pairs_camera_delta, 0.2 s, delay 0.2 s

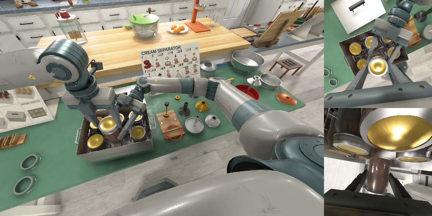R -207 99 511, -47 82 -31, 87 39 -30, 77. L -205 59 467, 0 61 79, 100 0 0, 73. Base. Camera 653, 0 -61 -79

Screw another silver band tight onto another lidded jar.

R: position x=+1 y=+0 z=-2 rotation rx=+0.1 ry=-2.8 rz=-3.7 grip=-10 | L: position x=+0 y=-1 z=-1 rotation rx=+0.0 ry=+35.2 rz=+45.4 grip=-10 | base forward=+0 left=+0 turn_left=+0.0
